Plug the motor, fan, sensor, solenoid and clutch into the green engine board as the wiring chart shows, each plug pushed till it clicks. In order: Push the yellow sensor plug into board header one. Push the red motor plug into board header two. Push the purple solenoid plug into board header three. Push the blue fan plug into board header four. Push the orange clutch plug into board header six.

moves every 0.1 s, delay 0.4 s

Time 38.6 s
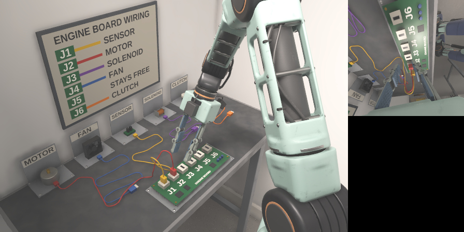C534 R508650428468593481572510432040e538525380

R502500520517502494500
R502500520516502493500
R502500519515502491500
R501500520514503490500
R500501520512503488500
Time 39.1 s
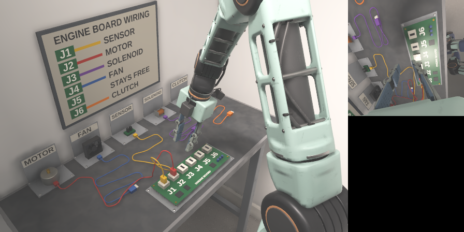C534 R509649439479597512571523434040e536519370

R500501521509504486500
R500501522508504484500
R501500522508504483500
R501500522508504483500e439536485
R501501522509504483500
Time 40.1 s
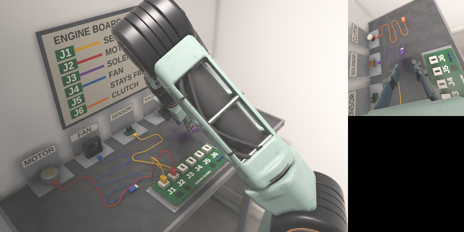C534 R510649461527583549575514435040e496535358

R505516512507503487500
R505515509505502491500
R504511506503501495500
R503507503
R502504501500500499500
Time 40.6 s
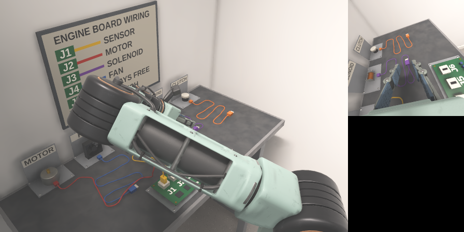C534 R511655471552564557572503431040e475564355

hold
hold
hold
hold
R502503501498499498483
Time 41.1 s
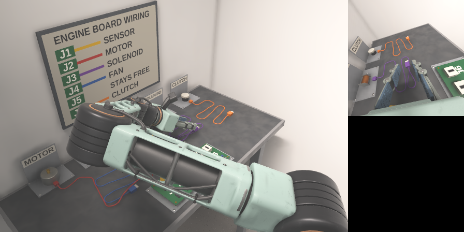C534 R512659474557558558571501429040e471577355

R503508504495499495500
R505512507492498493500
R507514508492498493500
R509512508495499495500
R508509507
R506506505
R505503504
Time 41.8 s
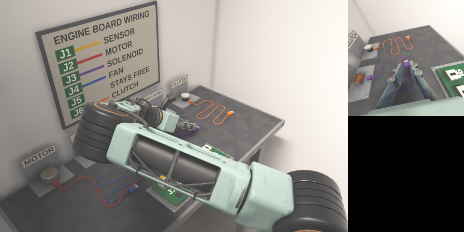C534 R514663476561558555572489431023e471579359

R502502502
hold
hold
R500500500499500500477
hold
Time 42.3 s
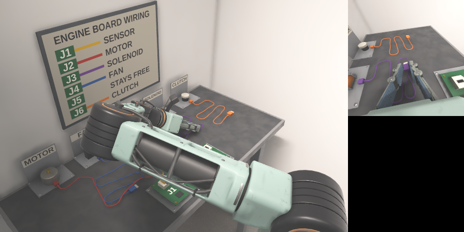C534 R518667479562557553572485432023e473583365

hold
hold
hold
hold
hold
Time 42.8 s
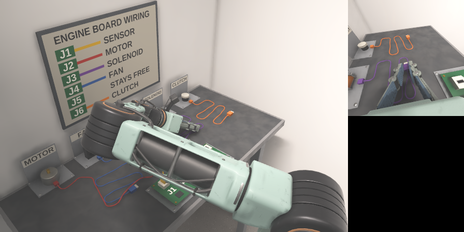C534 R518667479562558553572485432018e473583365

hold
R500496499500499501500e499496496
R500491497499499504500e501486496
R500483495498499508500e508466499
R501477494496498511500e516449501
R501473491494497515500e525438503
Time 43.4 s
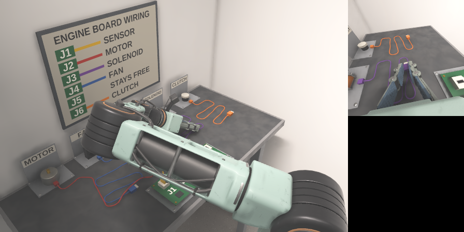C534 R518667479562558553572485432017e473583365

R501472489494497517500e535432504
R501475486494498517500e543434504
R501478484493498517500e548440503
R499482481493497518500e552446501
R498487478493497518500
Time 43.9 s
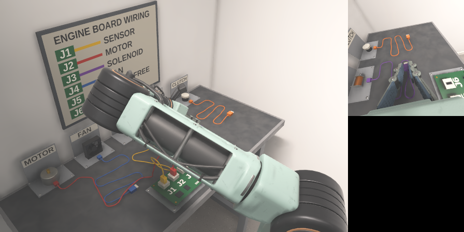C534 R518657476550570552576493436017e479562364

R498492476493497518500
R498495475493497518500
R498496475493497517500
R497497475492497516500
R496498476489498515500
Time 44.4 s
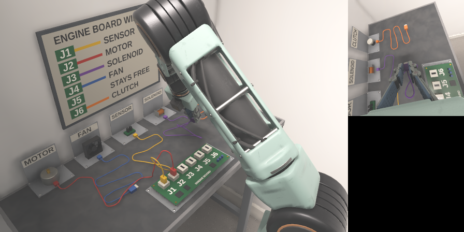C534 R518646466521587544579511439017e505531366

R496499477487499513500
R495500478485499511500
R494500478483499509500
R494500478482500508500
R494500478482500508500
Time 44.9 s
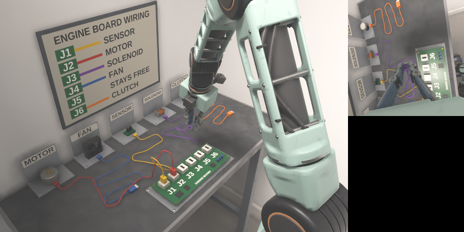C534 R517643453492595531576526440017e532518366

R495501479482499508500
R495503480482499508500
R495506480482500508500
R496509481483500508500
R496514484484499508500
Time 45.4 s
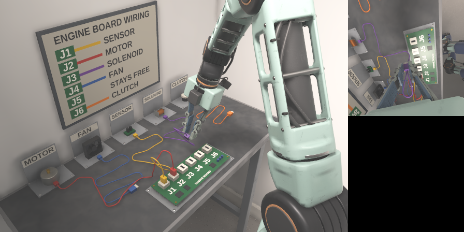C534 R514643441476597502573519434017e538519372

R497517487486499507500
R498519491489500505500
R499517495493500503500e498517517
R499513498497500501500
R500509499
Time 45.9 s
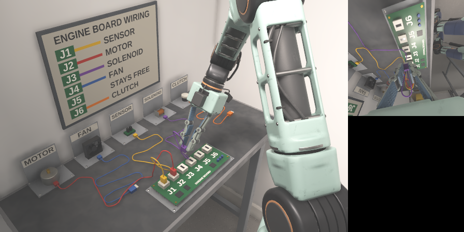C534 R511647431463588471572508431017e541527385

R500506500
hold
R500501500
hold
hold
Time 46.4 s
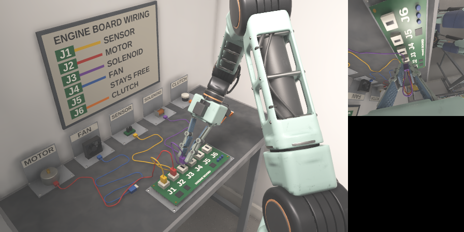C534 R511655428459582461572503430017e540535393

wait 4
R500502500499500500500
R500504500499501500500
R500504500
R500504500
R500505500
R500507500
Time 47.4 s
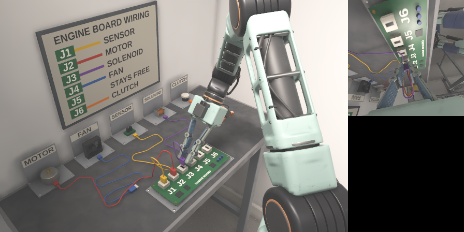C534 R511656428459582461572502430017e540536394

R500509500501500499500
R500512500501500498500
R500514500
R500513500501500498500
R500512500
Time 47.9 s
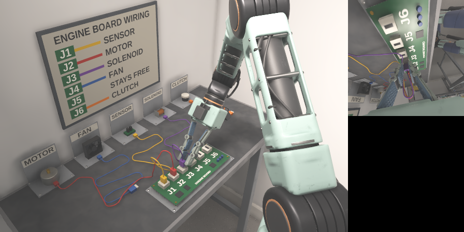C534 R511658428458582460571502430017e540537395

R500511500
R500507500501500499500
R500503500500500499500
R500500500
R500498500
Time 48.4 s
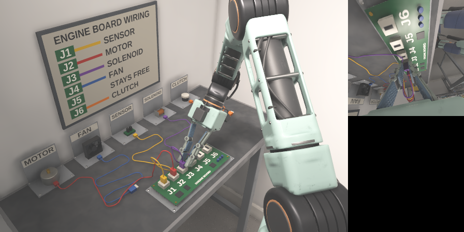C534 R511659428458582460571502430017e540538396

hold
hold
hold
R500498500500500500523
hold
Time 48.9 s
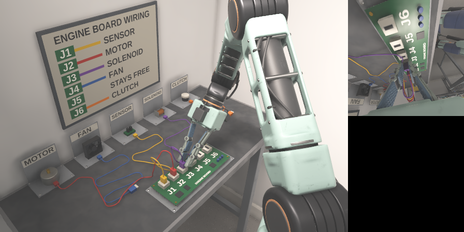C534 R511659428459582460571502430017e540538395

hold
hold
hold
hold
R501498501
R503494503
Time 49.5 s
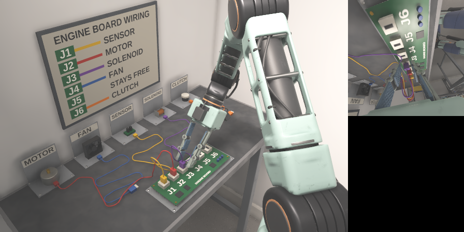C534 R511659428459582461571502430033e540537395

R506486505503500499500
R507479506506500498500
R505472504509501497500
R502468501513501495500
R497467497515501494500
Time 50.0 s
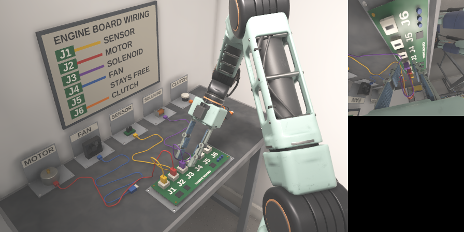C534 R512657429459582461571502430040e540537395

R491469493516501494500
R485473489517501494500
R479478485517501494500
R475485483516502493500
R472492481516502493500
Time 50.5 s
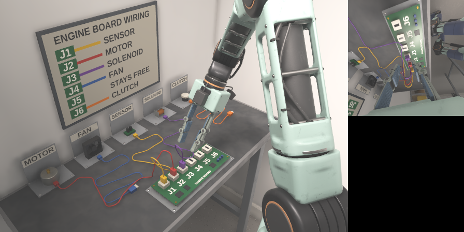C534 R512641429465592481570512430040e541522377

R471496480516501492500
R471498480515501491500
R469499481513502489500
R468500481511503487500
R467500482510503486500
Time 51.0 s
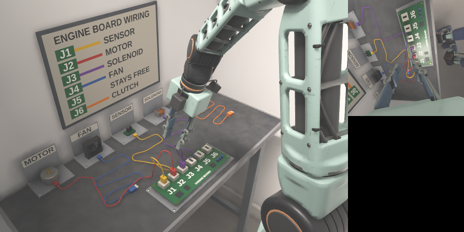C534 R500632420476596512571526434040e543510350

R468501483510503485500
R469502483509504485500
R469503482509504485500e453514496
R470507483509503485500
R471513483509503484500
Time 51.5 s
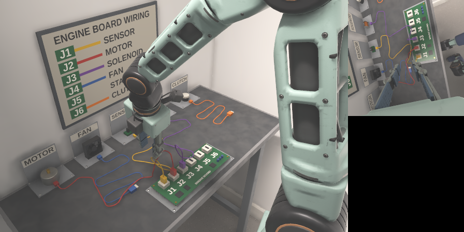C534 R483632409499594534575524438040e538510341

R475519486509503485500
R479525488509503485500
R484529491509503485500
R489533495508503485500
R494533499507502486500
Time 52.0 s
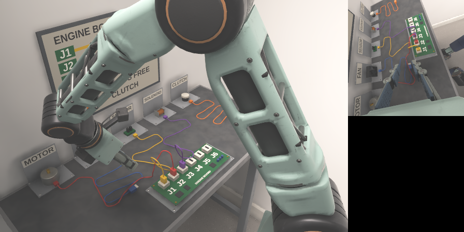C534 R467636399528583549576512436040e512519339

R499531503506502489500
R502525505505501493500
R504517505503500496500
R503509503
R501504501500500500500
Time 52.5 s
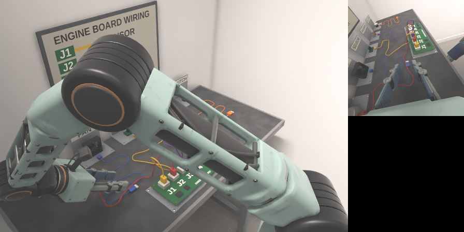C534 R461653396551563558574502433040e484542336

hold
hold
hold
hold
R506502498500501500483
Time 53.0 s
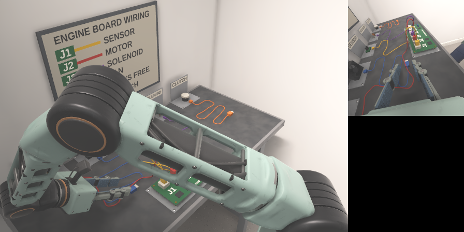C534 R462659398555558560574500432040e477552335

R512505496
R517508495500501500500
R518511496500501500500
R512512499
R504511503500501500500
R497507506
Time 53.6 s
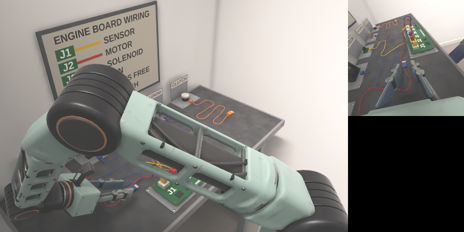C534 R464660397556558560573500432031e477552335

R493503508
R491502509
R492502509
R494503507
R496502505
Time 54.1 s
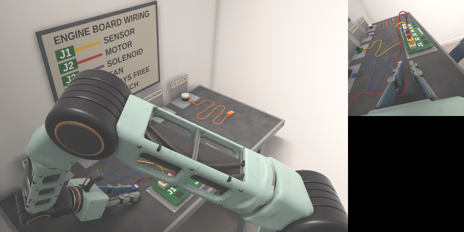C534 R468666398557558559572500431023e476554336

R498501502
hold
hold
hold
hold
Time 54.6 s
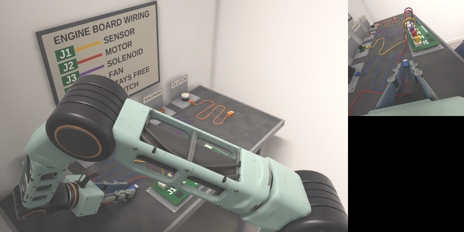C534 R465667401557558559572500430023e475557338

R501500501
R502501503
R504501504
R505501505
R504500504
R503500503499501500500
hold
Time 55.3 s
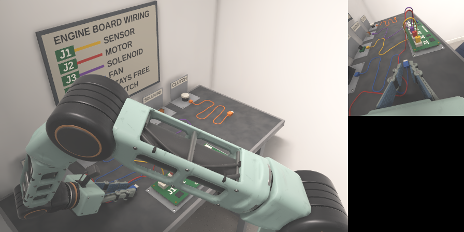C534 R466667402556558559572500431023e475557338

R500500501
hold
R500500500500500500477
hold
hold
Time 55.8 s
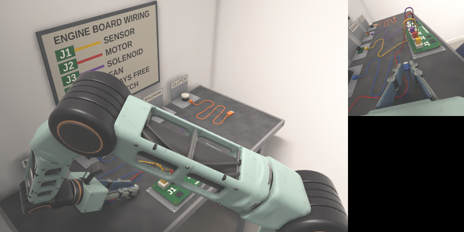C534 R467667404557558558571500430023e475556340

hold
hold
hold
hold
hold
R501496500500499502500
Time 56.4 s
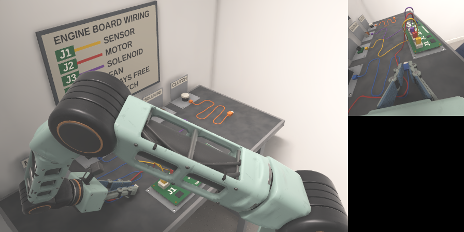C534 R467667404557558558571500430017e475556340

R503490501499499504500
R505480502496499507500
R507473503494498509500
R508467503493497513500
R509464503492497515500
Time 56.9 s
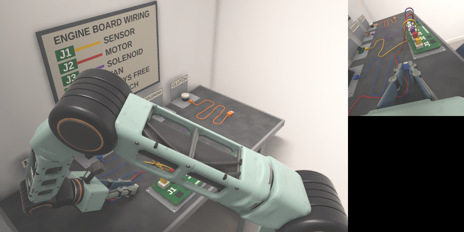C534 R467666404555560558572501431017e476555340

R510463504492497515500
R512464505491497515500
R513466506491497515500
R515467507492497516500
R520472509492497516500
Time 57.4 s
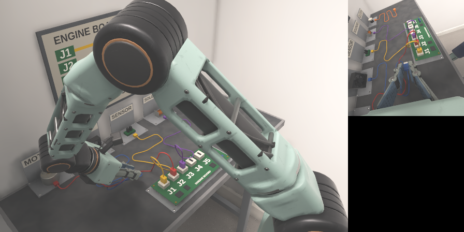C534 R471650406537577552574509434017e493532342

R524477511491496515500
R528482514490496515500
R531488515490497515500
R533493517490497515500
R533496519489497513500
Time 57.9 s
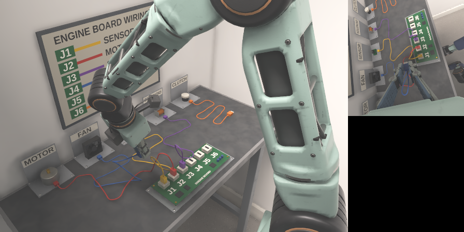C534 R480632410509591540574521436017e526513343

R533499520486497510500
R530502520484497508500
R528505520484497507500
R527509519484497507500
R525516518483497507500
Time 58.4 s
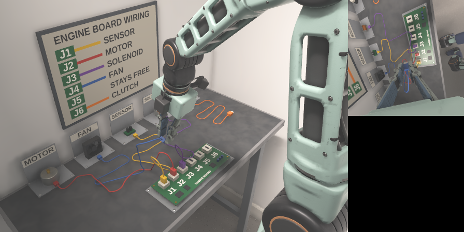C534 R497627419482596521571527435017e545509342

R521522516483498507500
R516528513483498506500
R512531511483498506500
R508532509484498506500
R507532507486499505500
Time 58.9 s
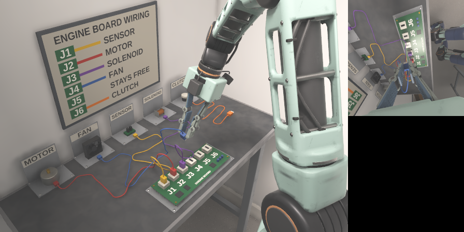C534 R512632430470595489572515432017e541515363

R504528504490499503500
R503522503494499502500
R501515502e498514512
R500509500e497506505
R499505500e498502502
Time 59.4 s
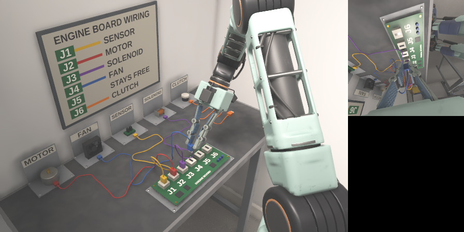C534 R517649435461584461573502432017e541534392

R500503500e500501501
Re500501501
hold
hold
hold
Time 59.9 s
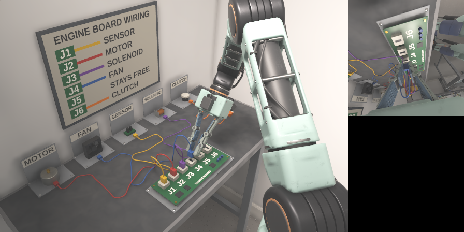C534 R518655436461582458574500432017e541541398

hold
hold
R500500500500500501500
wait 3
R503502500
R505504500499500500500
R505504501
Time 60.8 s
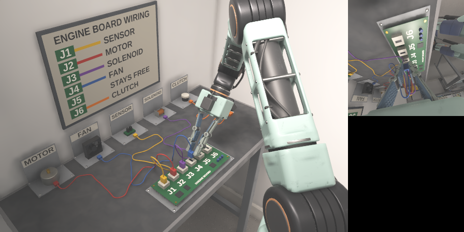C534 R518655436460581458574501432017e541541399

R502502502
R498501503
R495501505
R493500507
R494500506
R497499502
